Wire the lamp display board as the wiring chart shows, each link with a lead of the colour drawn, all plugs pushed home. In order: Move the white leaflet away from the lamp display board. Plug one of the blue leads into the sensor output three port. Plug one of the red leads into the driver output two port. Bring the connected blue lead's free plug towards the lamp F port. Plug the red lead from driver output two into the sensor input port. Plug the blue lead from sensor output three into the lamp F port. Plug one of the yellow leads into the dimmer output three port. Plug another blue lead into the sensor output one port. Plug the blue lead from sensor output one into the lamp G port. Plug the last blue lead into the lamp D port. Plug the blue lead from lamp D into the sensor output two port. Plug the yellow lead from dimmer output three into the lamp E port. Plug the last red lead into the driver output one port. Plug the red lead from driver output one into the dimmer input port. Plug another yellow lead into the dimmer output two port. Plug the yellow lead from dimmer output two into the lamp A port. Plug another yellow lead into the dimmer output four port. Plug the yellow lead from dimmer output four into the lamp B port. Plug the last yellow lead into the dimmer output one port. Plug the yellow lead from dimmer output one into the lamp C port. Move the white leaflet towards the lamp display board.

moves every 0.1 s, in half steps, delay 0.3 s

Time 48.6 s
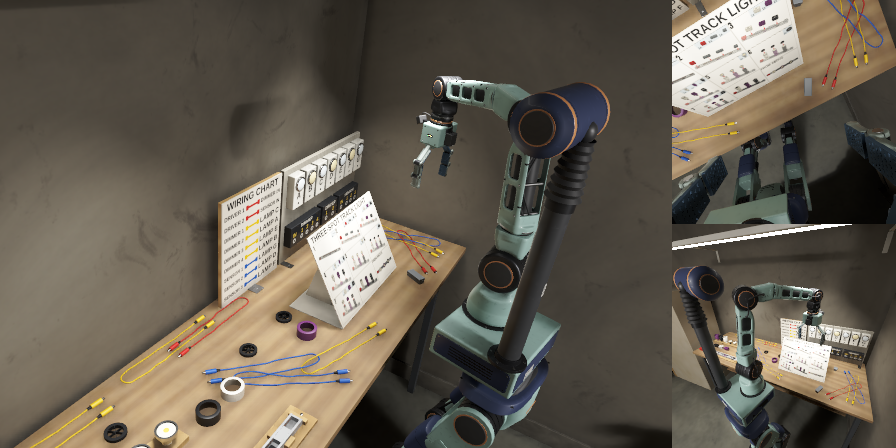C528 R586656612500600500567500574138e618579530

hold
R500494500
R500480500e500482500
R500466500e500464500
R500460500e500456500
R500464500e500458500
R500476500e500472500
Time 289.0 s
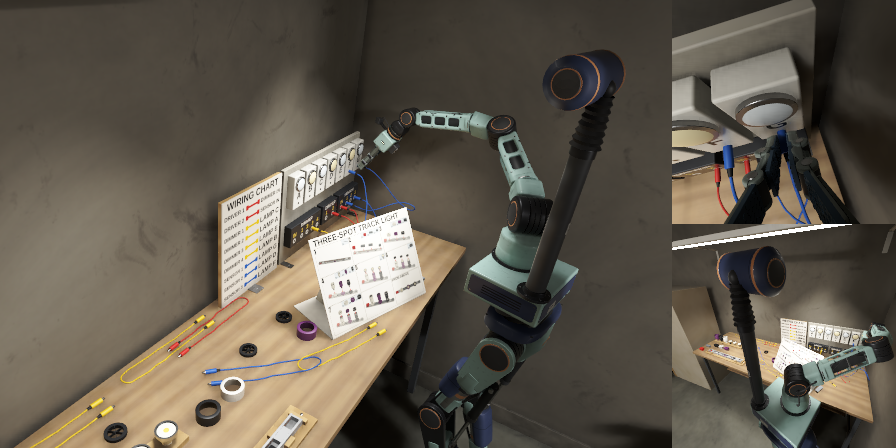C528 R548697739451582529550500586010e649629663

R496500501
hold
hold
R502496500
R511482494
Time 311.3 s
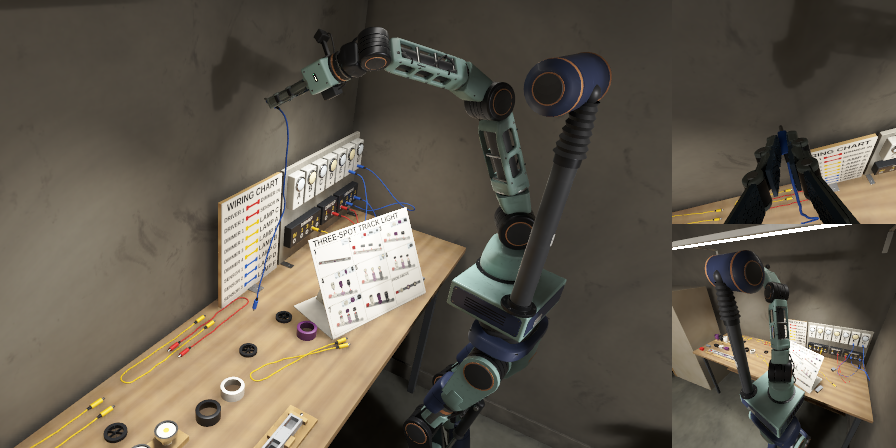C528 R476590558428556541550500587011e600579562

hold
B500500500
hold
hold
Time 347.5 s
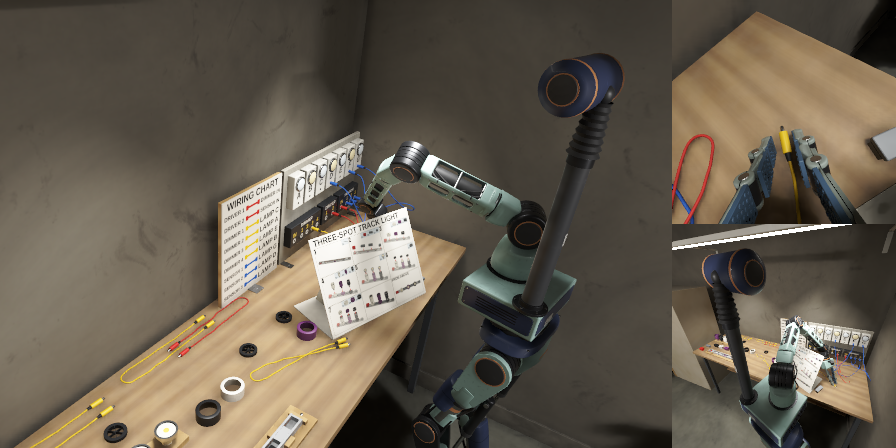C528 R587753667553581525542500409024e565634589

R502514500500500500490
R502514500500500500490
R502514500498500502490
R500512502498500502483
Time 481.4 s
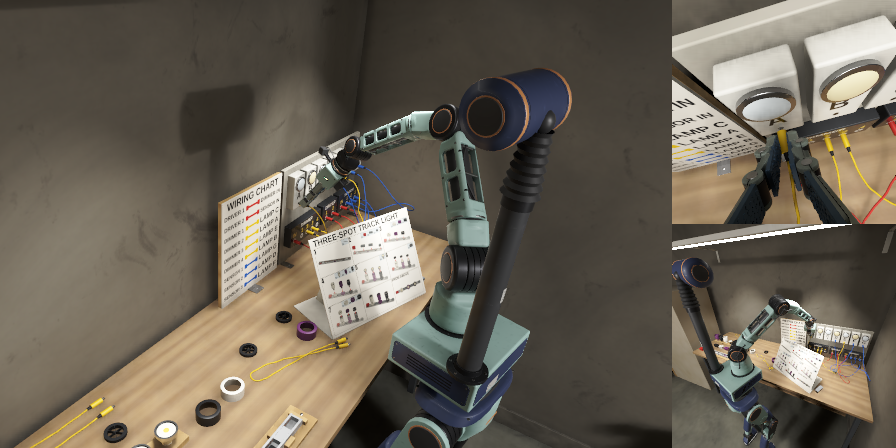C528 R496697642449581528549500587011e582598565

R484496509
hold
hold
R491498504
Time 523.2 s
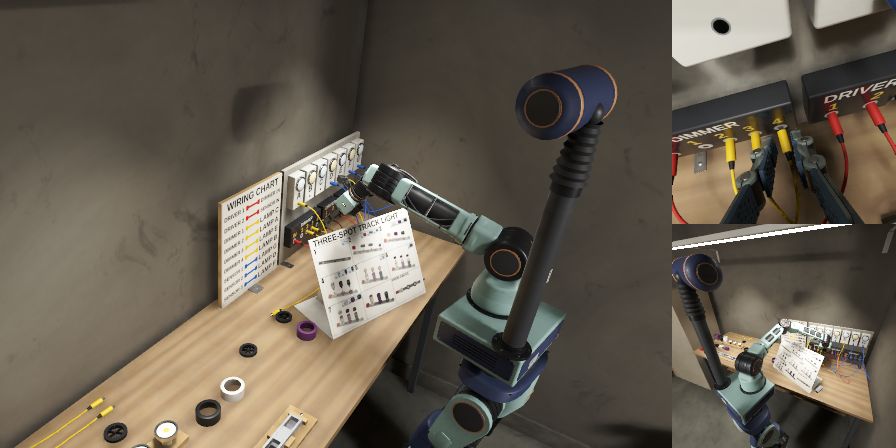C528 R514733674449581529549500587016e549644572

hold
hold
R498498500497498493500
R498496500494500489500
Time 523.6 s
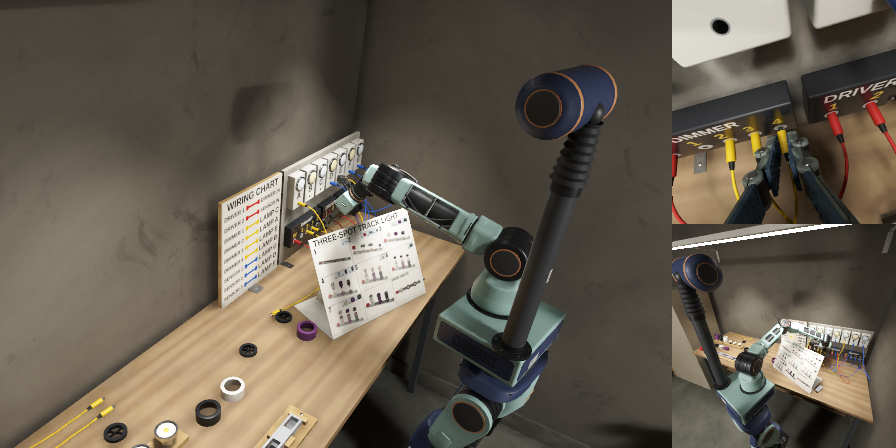C528 R514733674449581529549500587011e549644572

R496496501495500493500
R493498503
R491498504
R487498506
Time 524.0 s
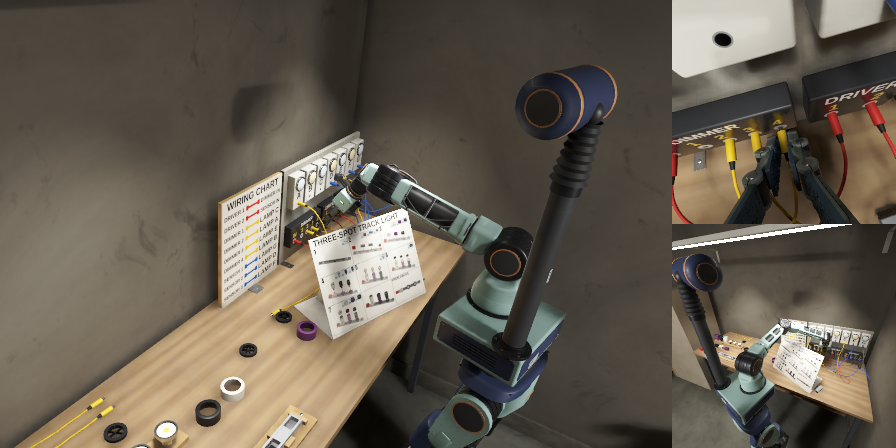C528 R514732674454585527549499587011e549645572

R484498507
R482496509
R480496510
R480496510
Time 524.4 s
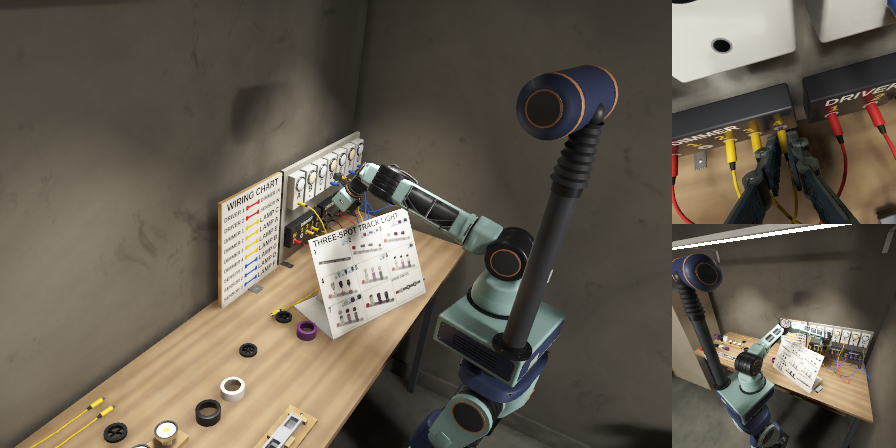C528 R513732674454585526549500587011e550646573

R484498507
hold
hold
R491498502
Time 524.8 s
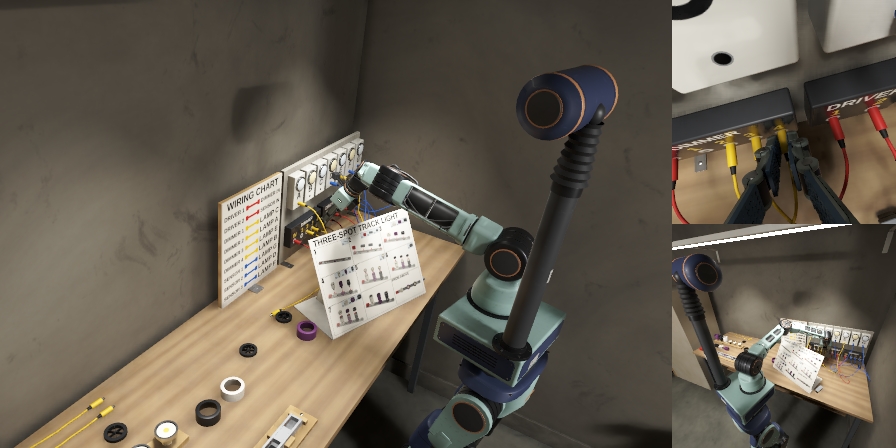C528 R512732675455585525549500587011e550646574

R498500500503500505514
R500500500502500502500
hold
hold
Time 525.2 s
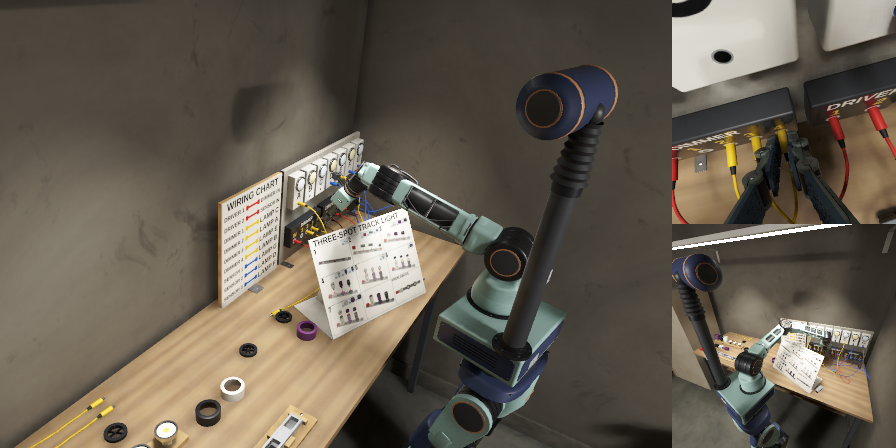C528 R512732675453585526549500587011e550645573

R502496498
R511478494e496486489
R521458488e495472483
R529448485e496462477
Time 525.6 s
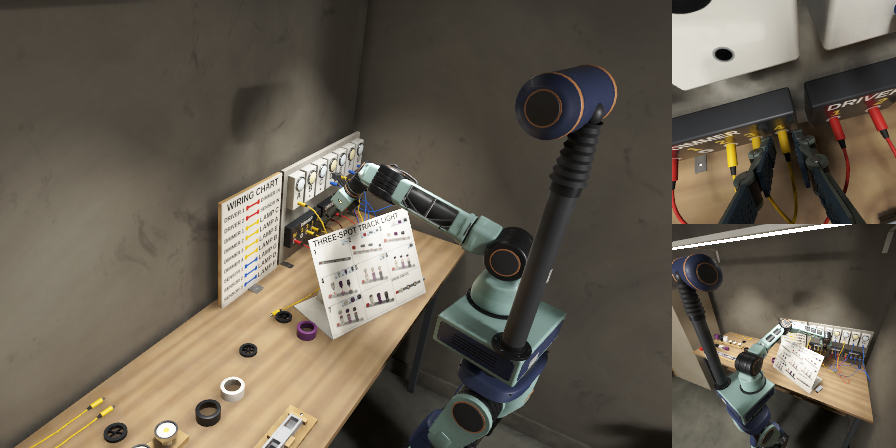C528 R512732675453585526549500587025e550645573

R532446484
R534438480
R541426477
R548412473e508440471
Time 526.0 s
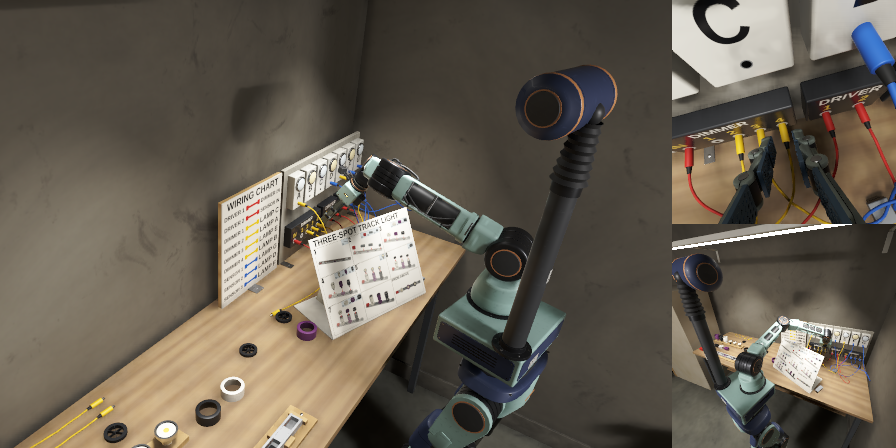C528 R518722672453584527549500587025e549638569

R553404469498498498500e510438467
R546400460496494489500e512440468
R538402452492488480500e512450470
R516428450485482471500e505478485
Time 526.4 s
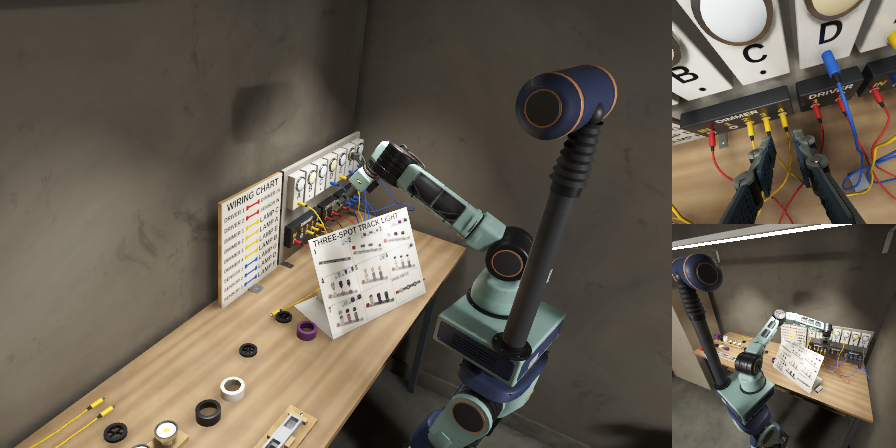C528 R527706667453584527549500587025e550627564

R495456450483476462500
R478478447485470462500
R467484437488462467500
R463490428492458476500e486508477
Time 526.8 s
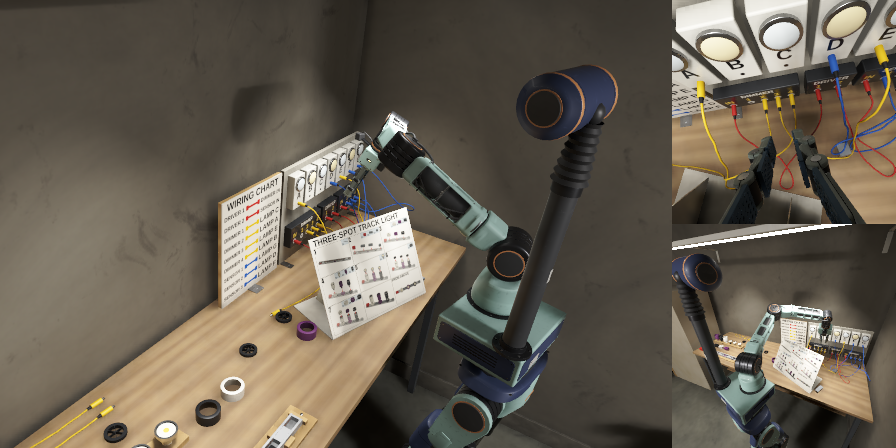C528 R533688657465592517540499592025e552617557

R456496420497454485500e481502460
R453498418499450494500e485492450
R453498416498450498500e490484447
R453500414498450498500e492486448
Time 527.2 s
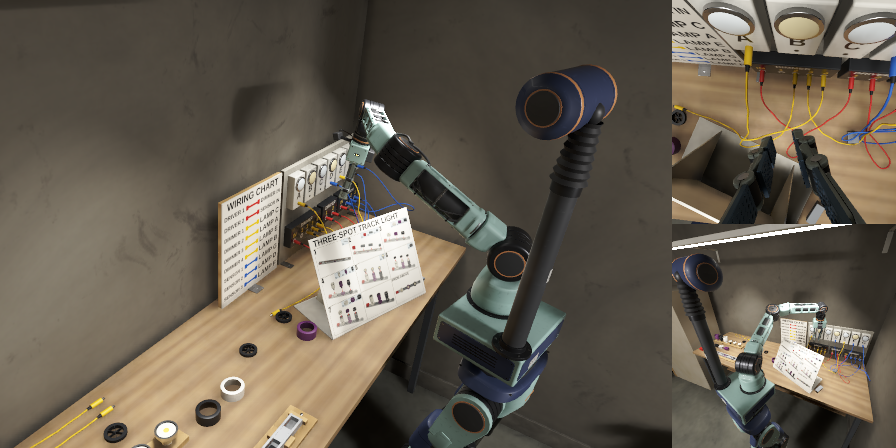C528 R524685640484599502508499600025e549619552

R451502415498450498500e494488448
R453500418500450498500e497488451
R453502416500450500500e497490451
R455512416498452502500e496494456
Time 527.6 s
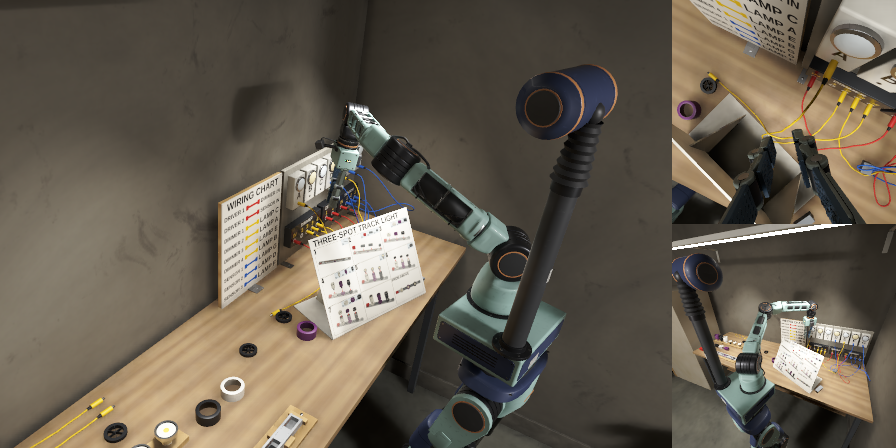C528 R515685624486599497475499597025e547616542

R453528416495452503500e495498462
R459556427491458506500e492510478
R463586436486462512500e489520494
R473604452483470515500e486528512
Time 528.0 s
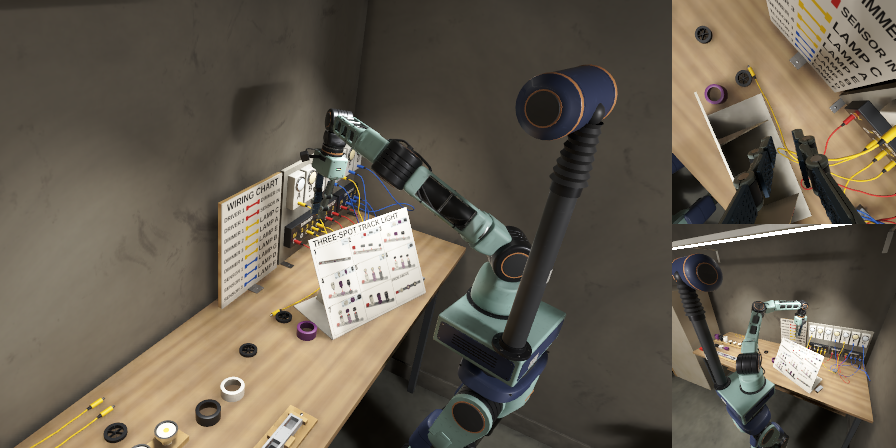C528 R503688604488599491438500578025e546614529

R479612461481478515500e483536525
R482616464481482515500e482544531
R482610468485486513500e480550529
R482602468490490510500e482548519
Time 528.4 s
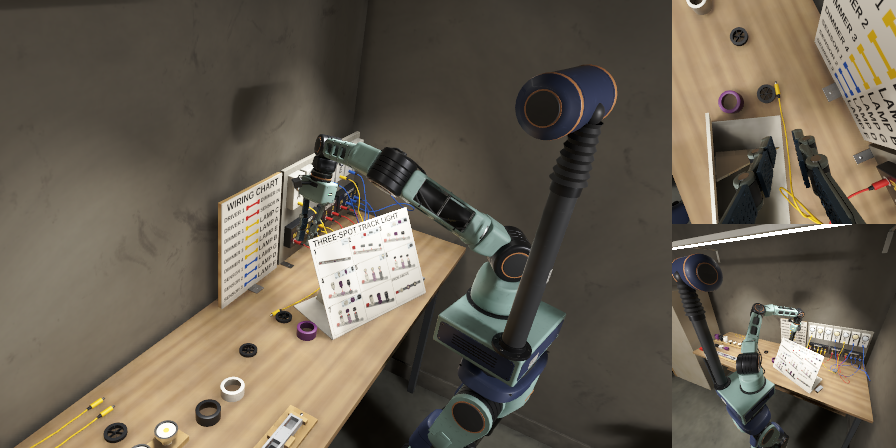C528 R497706593484596478422501562025e544618529

R483584472495494505500e484542507
R486564477e488534500
R489544484500500502500e491524492
R496522491e495512493
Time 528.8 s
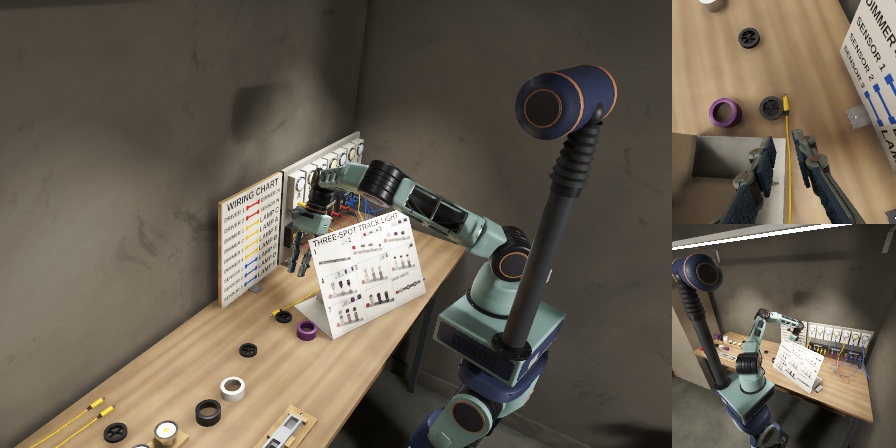C528 R492731585479592466416501554025e539631535

Re499502496
hold
hold
R497522495
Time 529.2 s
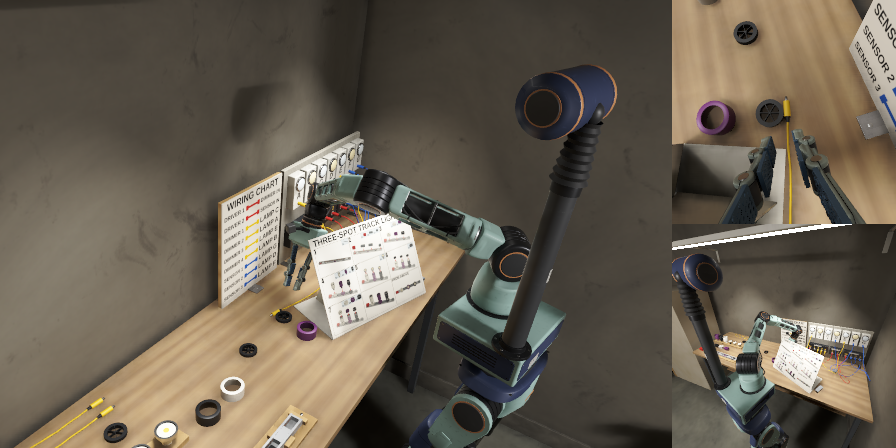C528 R491737583478591466416500554025e538634535

R492546488
R490558486
R492558488
R495548493
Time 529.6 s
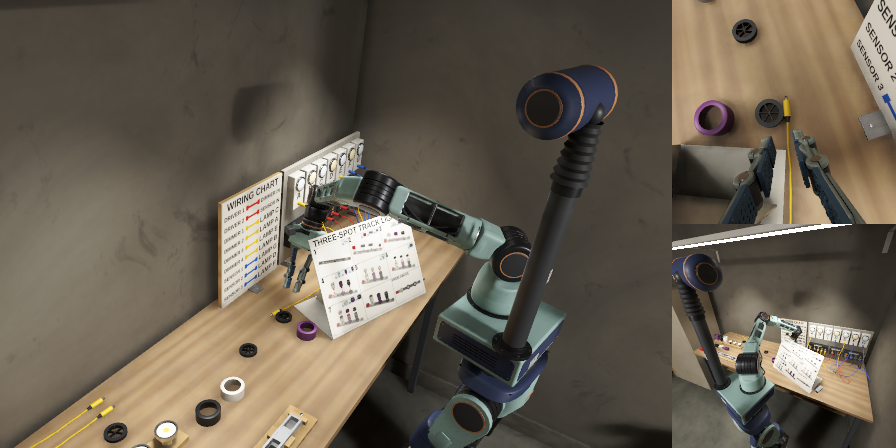C528 R491740582478591466416500554025e538635535

R498536498e494528501
R500524500
R500516498
hold
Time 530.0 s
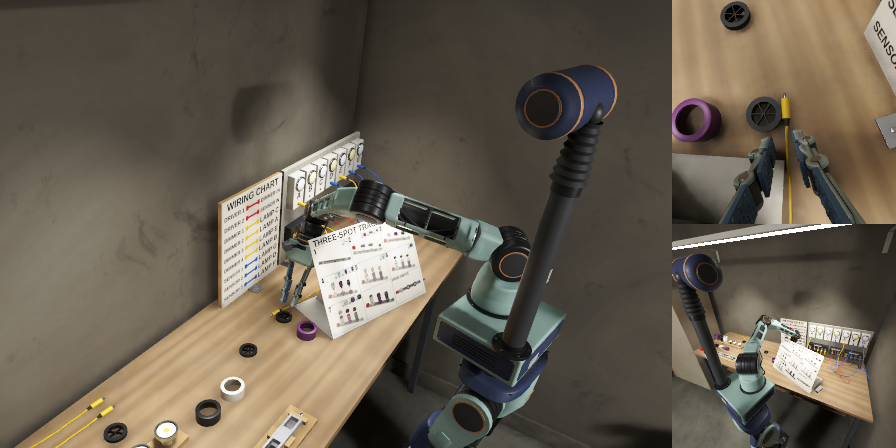C528 R489753580478591465416500554025e536643536

R500502500
R500502500500502500475
hold
hold
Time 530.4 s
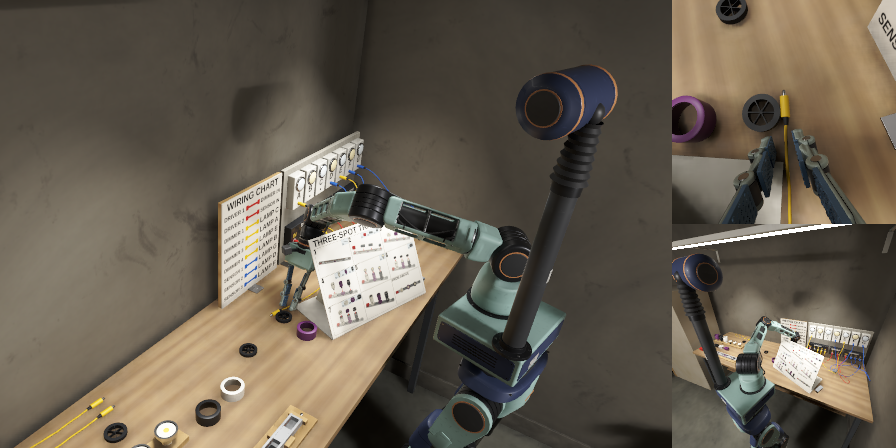C528 R489754580478591466416500554025e536644536

hold
hold
hold
R498498502
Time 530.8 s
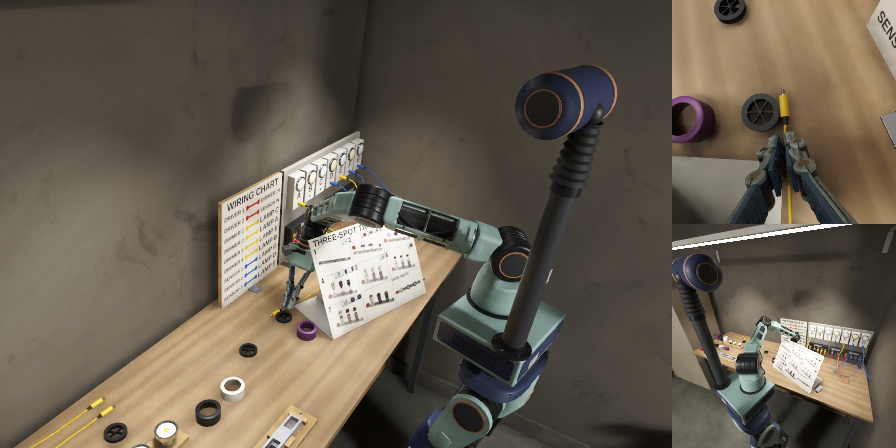C528 R489755580478591466416500554003e536644536

R491492515500504500500
R482484529500510500500
R471486545500516500500
R468492551500518500500
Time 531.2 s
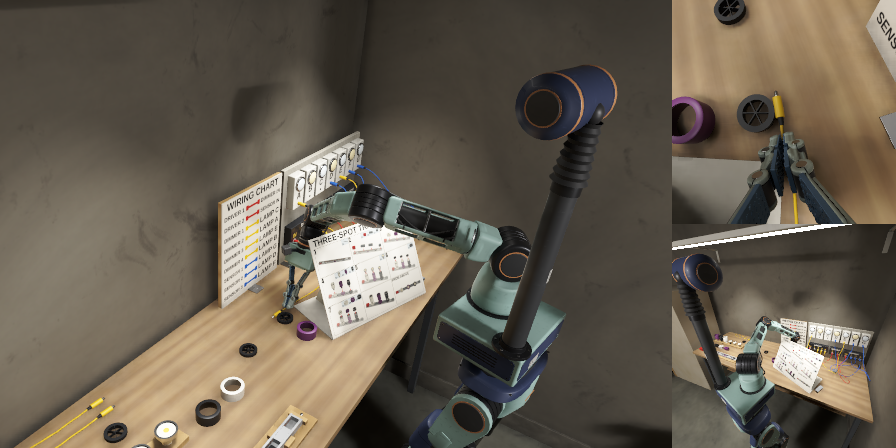C528 R489754580478591466416500555002e536644536

R474504540500514500500
R486512522502508502523
R495510507
hold
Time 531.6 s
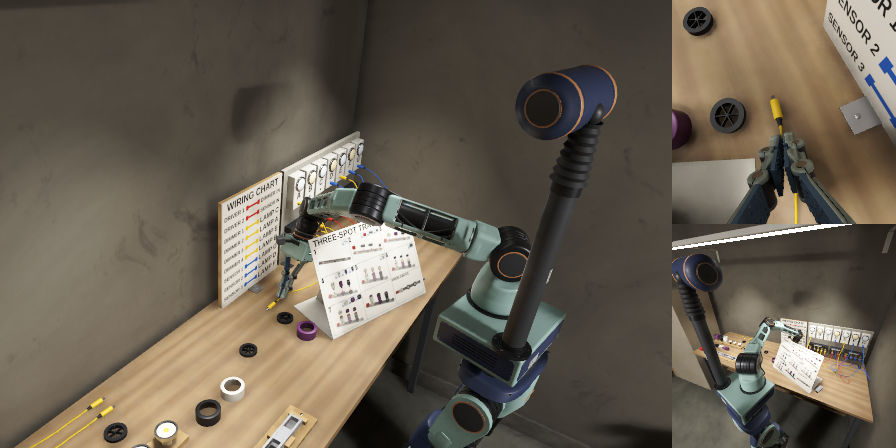C528 R483752590475591468423501563002e536646542

R500500500500500500500
hold
hold
R500498500
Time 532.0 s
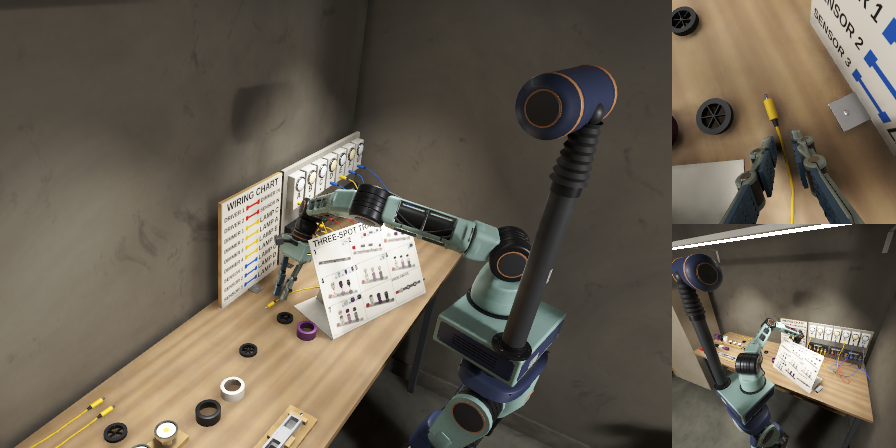C528 R482754592473591469424500565026e537648544

R502480502e499494496
R505458505e501478492
R508438510e506462491
R512426512e507458495
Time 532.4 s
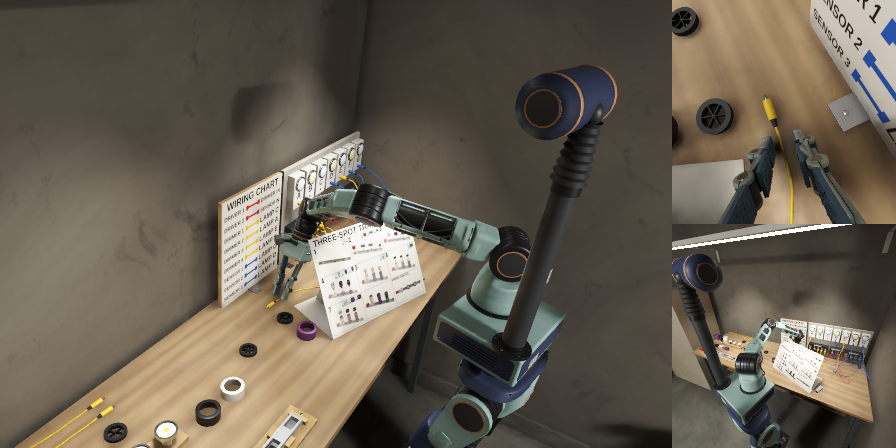C528 R482753592474591469424500565026e537648545

R513416517
R515414519
R516420521
R517434519e511470506
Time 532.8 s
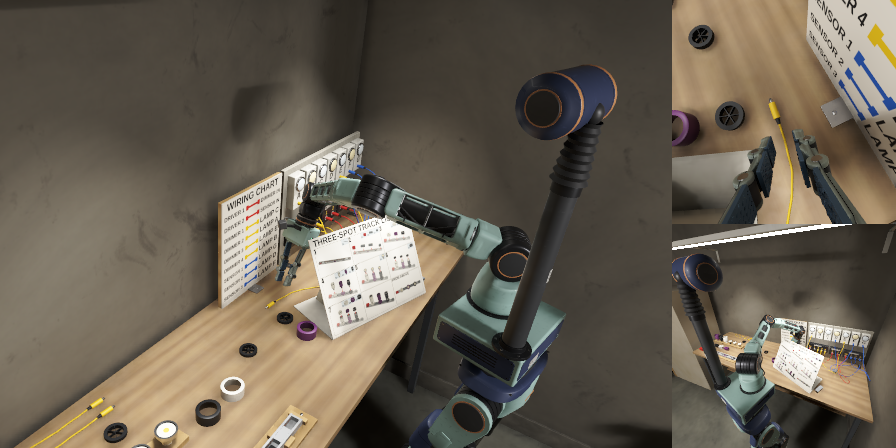C528 R484739594473591469424500565026e538641543

R513452515
R510466512
R505482507
hold
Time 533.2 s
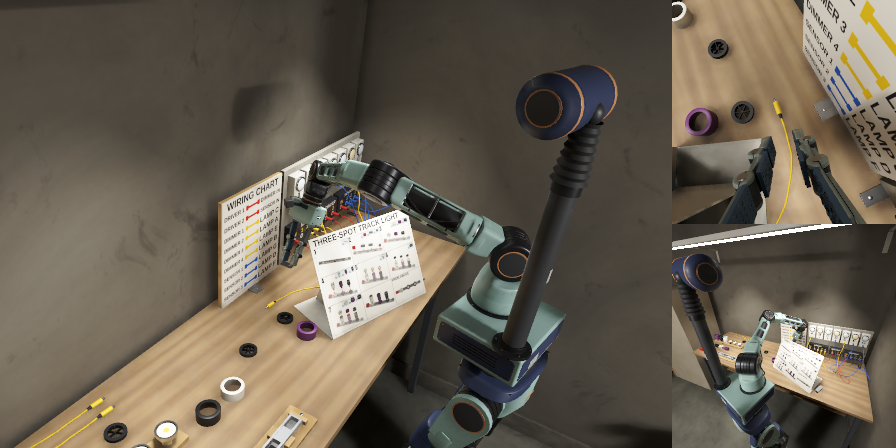C528 R487723598473591470424500565026e541632543

hold
hold
hold
R489500482500496502500
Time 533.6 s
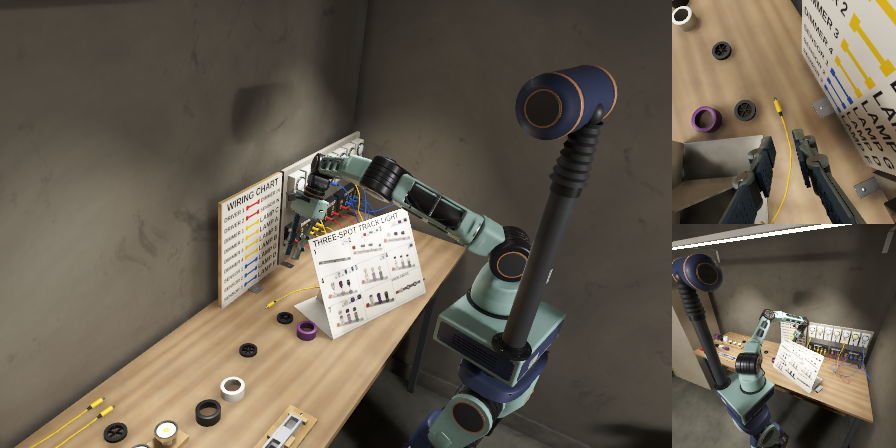C528 R488719599474591469424500565026e542629544

R475500463498492502500
R461500446498488502500e492506478
R460504443498488502500e490510476
R468526453498490502500e489520484
R481552472498494502500
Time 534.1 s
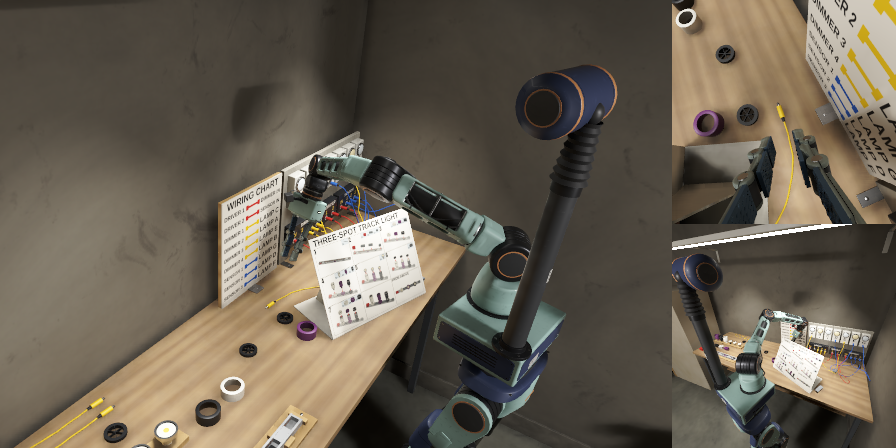C528 R485719594474591467422500562026e541630541

R490566486
R497564495
R500552500
R500538502
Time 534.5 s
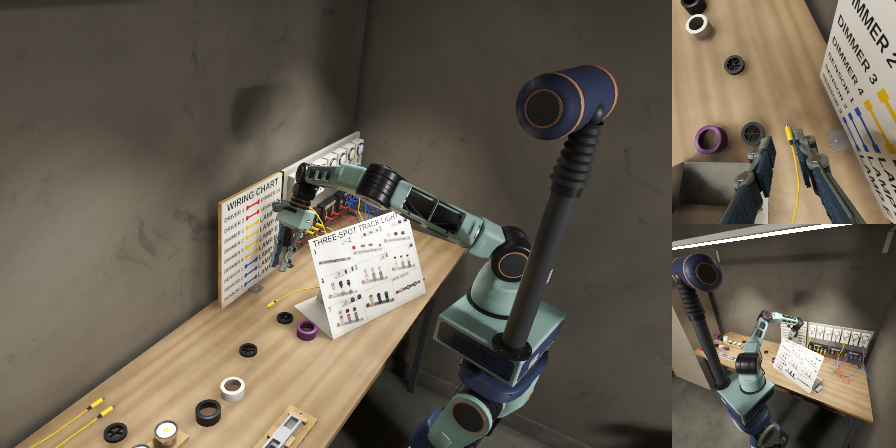C528 R479725586476590464418500557026e539633539

R500520502
hold
hold
hold
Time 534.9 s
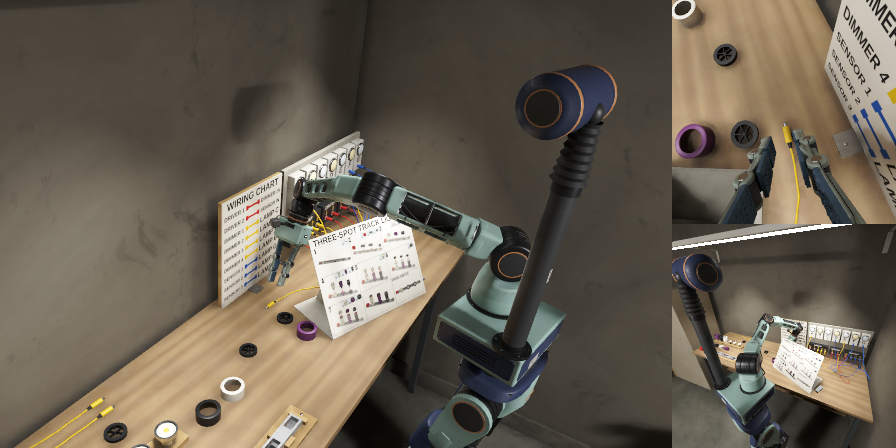C528 R478737585475590464418500557026e538639541

R497524493e495518495
R494548489e493530495
R492560488e492538499
R494556491e493536503
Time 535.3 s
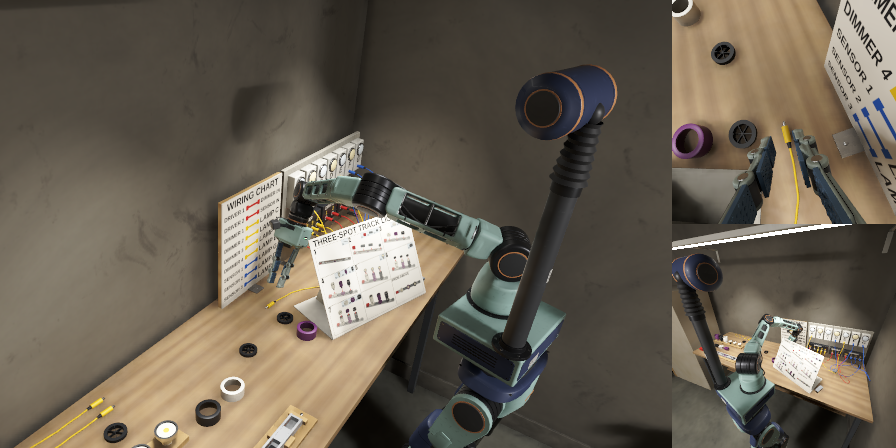C528 R478739585475590464418500557026e537641541

R497548495
R497536495
R498524498
R498516498
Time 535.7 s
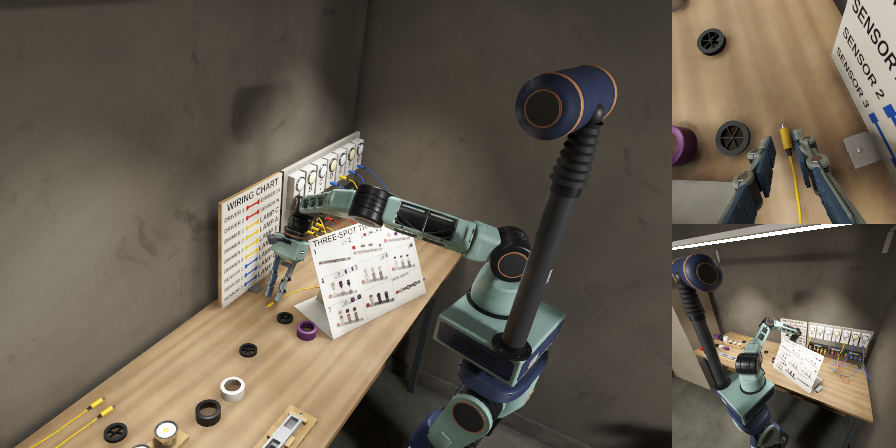C528 R477751583475590464418500557026e536648541

R500506500
R500504500500502500500
hold
R500504500500500500490
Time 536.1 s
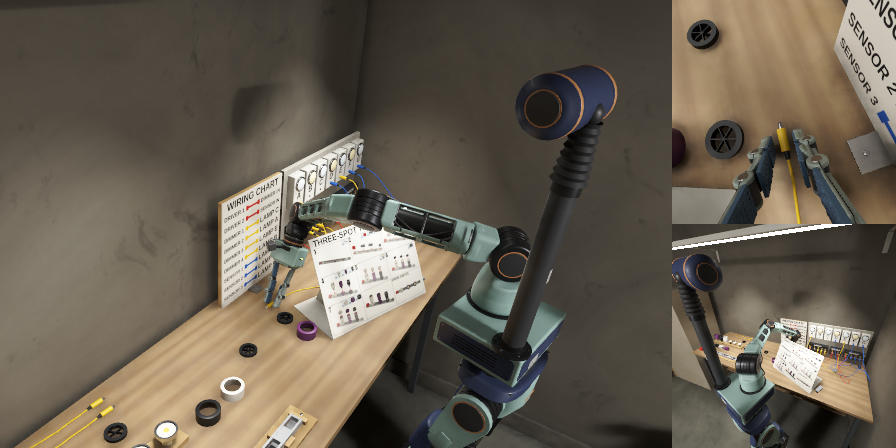C528 R476754582475590464418500557025e536650542

R500504500500500500490
R502504498500500500477
hold
hold
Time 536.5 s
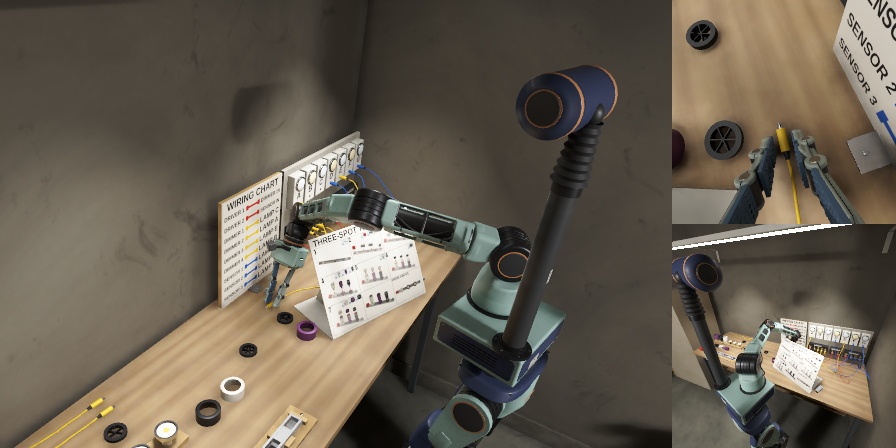C528 R476754583475590464418500557019e536650542

R500502500
hold
hold
R500476500
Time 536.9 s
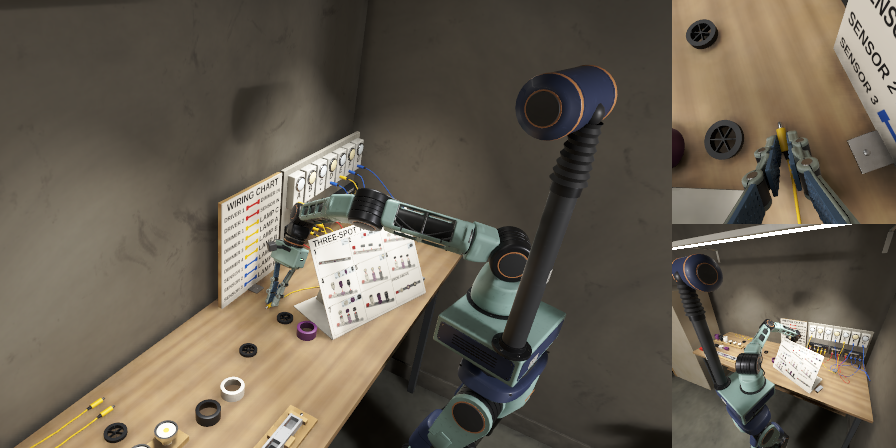C528 R477755582474590464418499557011e536650542

R500448500
R500424500e503458482
R500414500
R500412502496500499500
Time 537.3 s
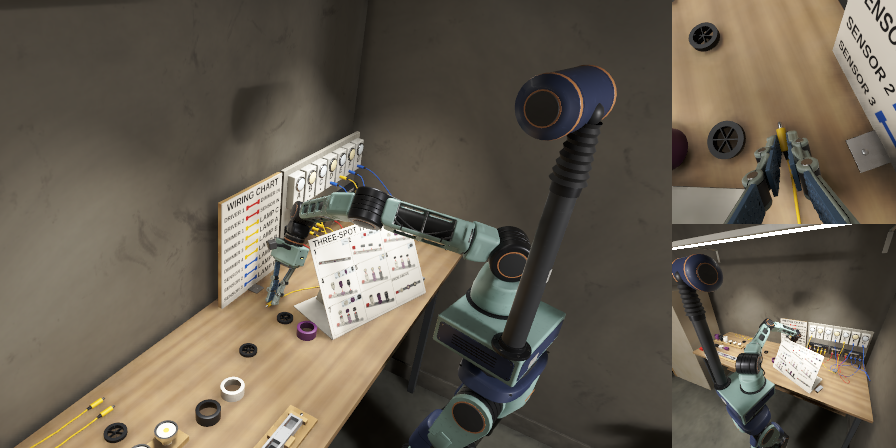C528 R476751583474590464418499558011e536649542

R501412504493502503500
R504408511490504508500e517452509
R510404514486506512500e521452518
R512396521476512518500e529446538
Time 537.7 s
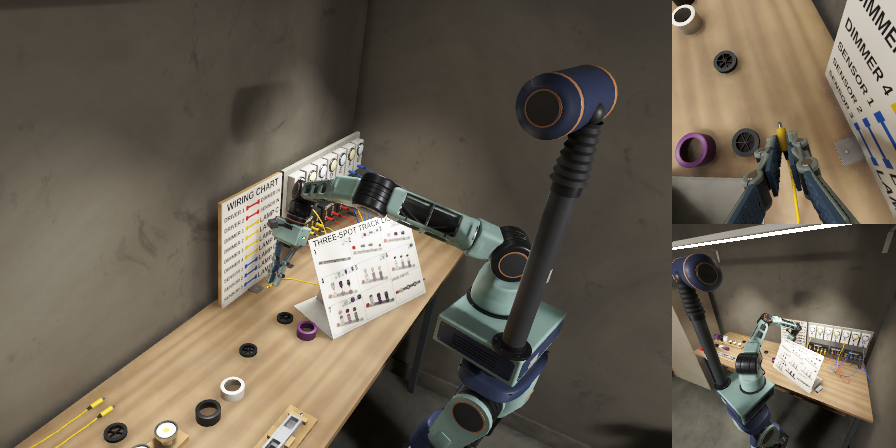C528 R477733583474589464419500558011e537638539

R517384530469516525500e537444552
R521380539466518528500e542448557
R524390545468520527500e545452553
R533406561475530522500e543454543
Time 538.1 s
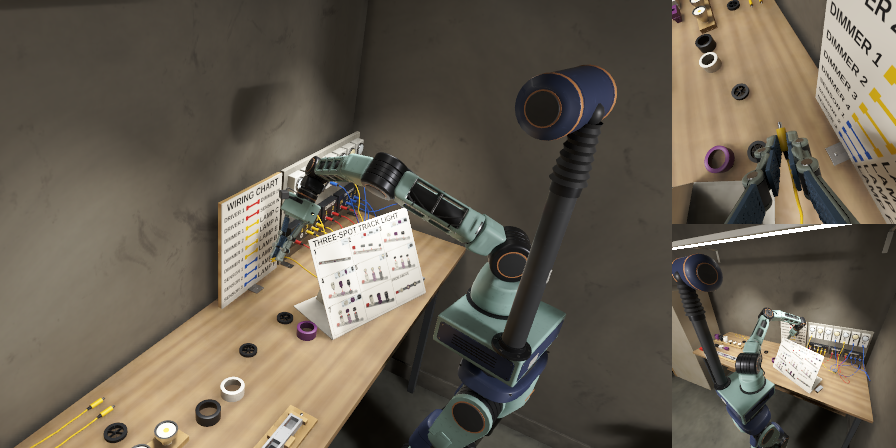C528 R479711586461580455423499564011e542627543

R544426578483538513500e540456526
R552456589494544501500e532462512
R553484594501546492500e523468498
R553498594507548487500e516476493
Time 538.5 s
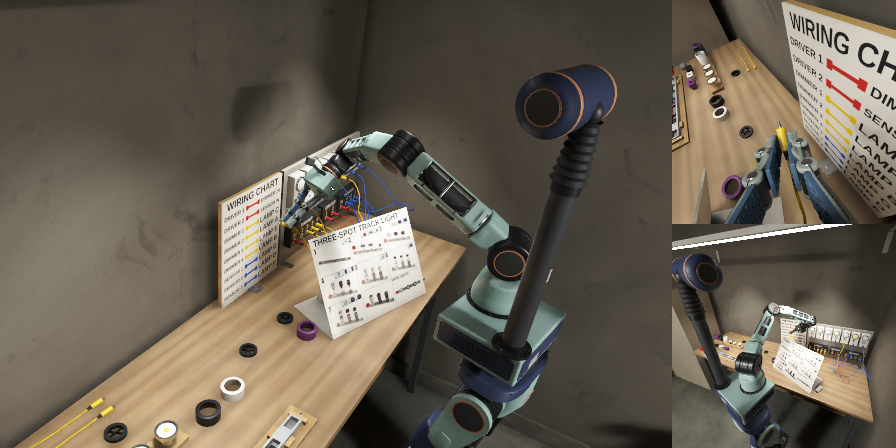C528 R486688598438562451438500578011e552615553

R555500594507548485500e512480490
R557500596505548483500e507488493
R557500596503546484500e505494497
R557502596503546484500
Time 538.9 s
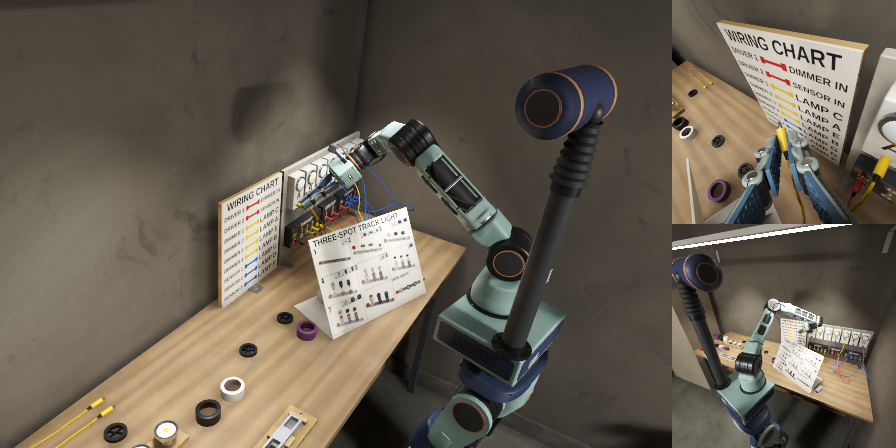C528 R498685618428565475469501595011e557608554

R557502596501548482500
R556498592500548480500e491510504
R553494587498544479500e486520508
R550486581497542475500e487526516
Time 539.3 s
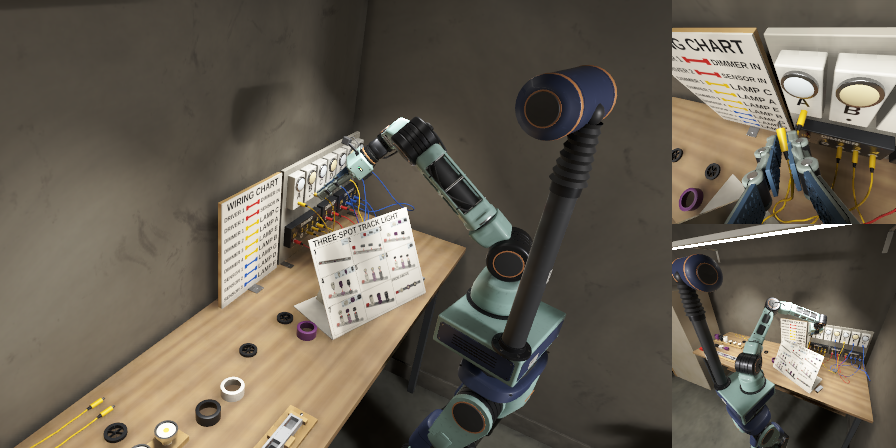C528 R511685639433574501503502600011e559607554

R543480573493536472500e491530525
R525482562493528474500
R506492552494522480500
R486502540496512489500
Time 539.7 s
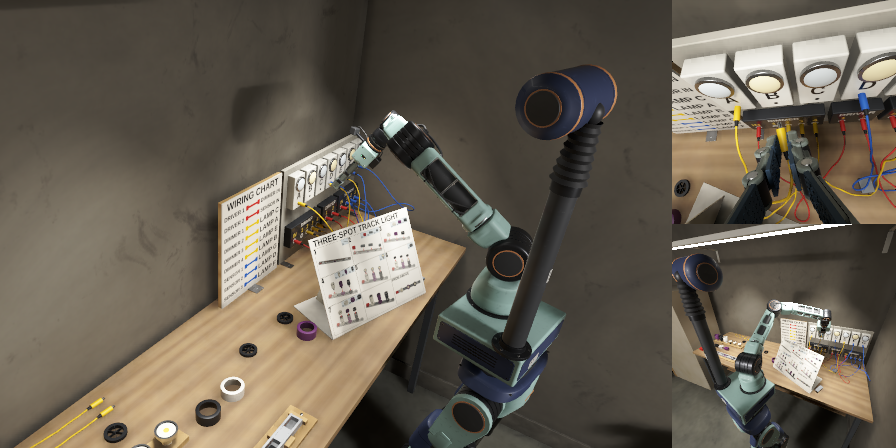C528 R523681659453586519538501592011e557612559

R473508525
R477506512
hold
hold
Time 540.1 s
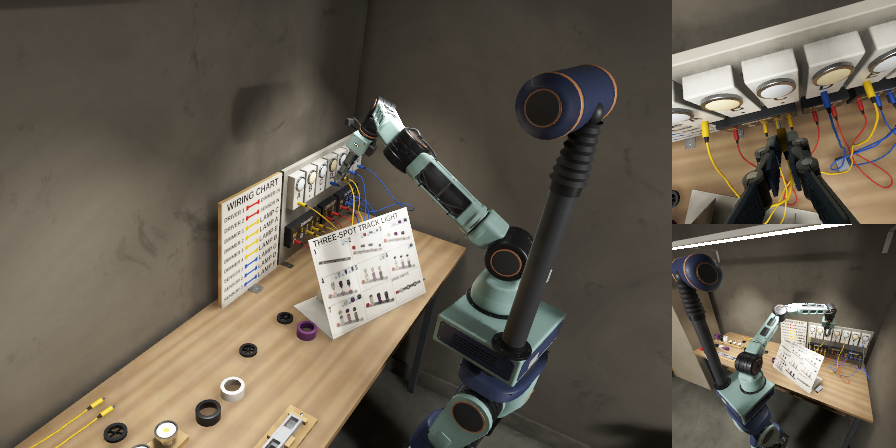C528 R522681668464591519547500588011e557618566

hold
hold
hold
R488514486
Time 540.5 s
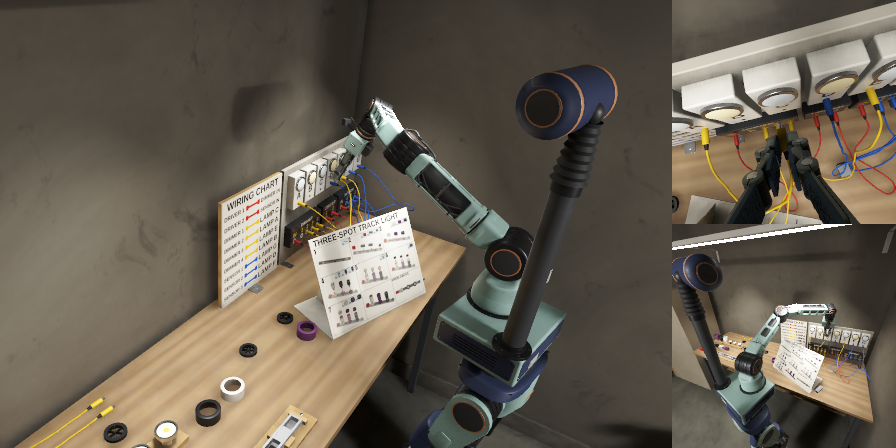C528 R520681669463591520547500588011e557619567

R477530471
R465544457e469510458
R462548452e468514455
R467544457500500498500e473512460
R472538464
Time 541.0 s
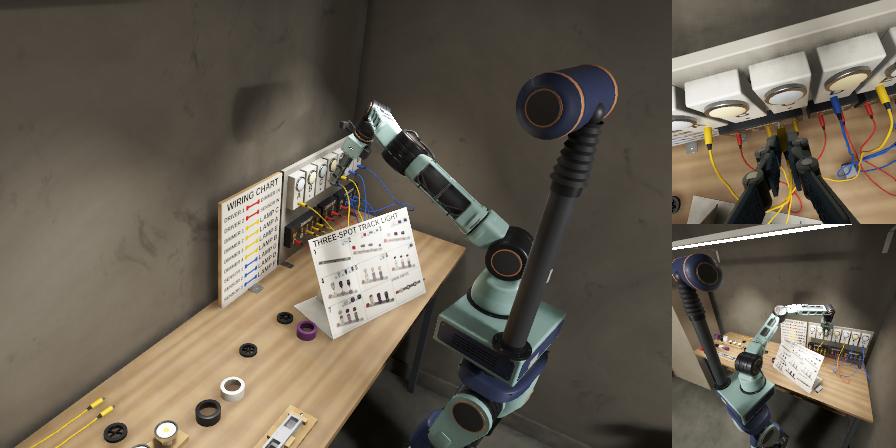C528 R517686665462591520547500588011e553620562

R477526481
R480516498
R487506504
hold
